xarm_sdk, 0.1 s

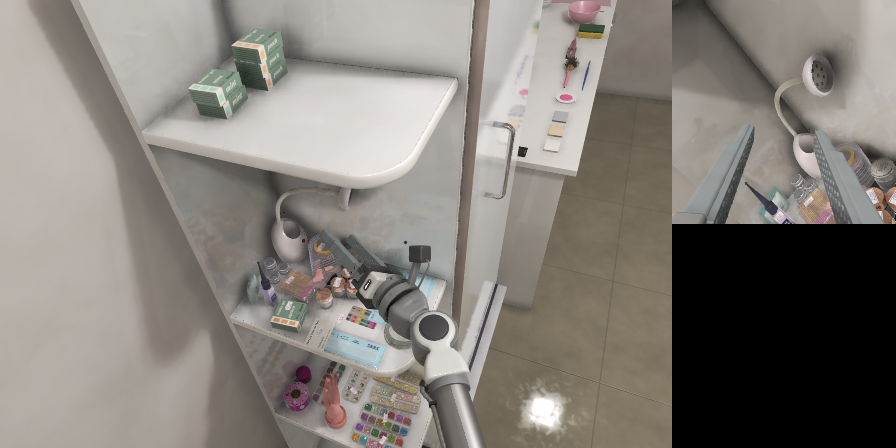R 537 -133 183, 85 -53 -1, -39 -61 -69, 54. Camera 226 356 792, 39 -60 -70, -89 -43 -12
arm.set_servo_cartesian([537.3, -133.3, 183.3, -90.6, -46.6, -121.7])
arm.set_gripper_position(574)

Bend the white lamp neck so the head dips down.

arm.set_servo_cartesian([581.7, -139.9, 179.7, -93.1, -41.3, -128.8])
